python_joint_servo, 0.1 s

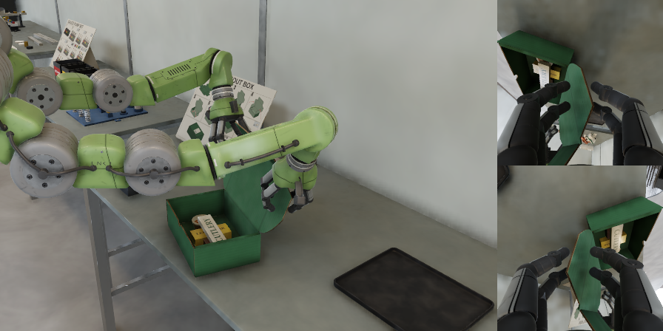R joints 9 33 38 33 160 134 -34, 646 -163 977, 1 49 -87, -96 26 13, 30, tips 18 -23 147, 18 23 146, -18 23 146, -18 -23 146. L joints 6 33 38 32 161 132 -30, 648 136 977, 0 -48 -87, 96 25 -14, 30, tips 18 23 147, 18 -23 146, -18 -23 146, -18 23 147. Torso joints 736. Base. Camera 182 -1025 1522, 37 83 -42, 92 -40 1
right.servo_j([0.155, 0.573, 0.665, 0.578, 2.796, 2.342, -0.586])
right.gripper.move(0.030)
right.move_thumb(0.018, -0.023, 0.147)
right.move_index(0.018, 0.023, 0.146)
right.move_middle(-0.018, 0.023, 0.146)
right.move_ring(-0.018, -0.023, 0.146)
left.servo_j([0.105, 0.576, 0.670, 0.563, 2.818, 2.306, -0.528])
left.gripper.move(0.030)
left.move_thumb(0.018, 0.023, 0.147)
left.move_index(0.018, -0.023, 0.146)
left.move_middle(-0.018, -0.023, 0.146)
left.move_ring(-0.018, 0.023, 0.147)
torso.move(0.736)
base.move(0.000, 0.000, 0.000)

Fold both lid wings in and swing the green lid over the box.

right.servo_j([0.155, 0.574, 0.664, 0.578, 2.798, 2.342, -0.586])
right.gripper.move(0.026)
right.move_thumb(0.018, -0.019, 0.147)
right.move_index(0.018, 0.020, 0.146)
right.move_middle(-0.018, 0.020, 0.146)
right.move_ring(-0.018, -0.020, 0.146)
left.servo_j([0.106, 0.576, 0.670, 0.563, 2.819, 2.306, -0.530])
left.gripper.move(0.025)
left.move_thumb(0.018, 0.018, 0.146)
left.move_index(0.018, -0.019, 0.146)
left.move_middle(-0.018, -0.019, 0.146)
left.move_ring(-0.018, 0.019, 0.147)
